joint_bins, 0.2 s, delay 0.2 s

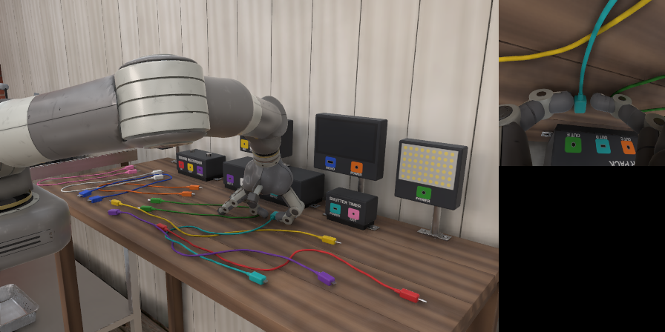R joints 79 77 82 111 -99 66 -95, 615 -156 6, 32 18 -93, -31 95 7, 20, tips 0 -22 157, 30 125 157, 0 21 160, -30 122 159. Torso joints 718. Base. Camera -116 -783 392, 70 67 -25, 69 -72 0

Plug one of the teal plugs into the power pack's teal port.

128 128 128 128 128 128 128 0 128 129 128 128 128 128 128 125 128 128 128 128 128 128 128 128
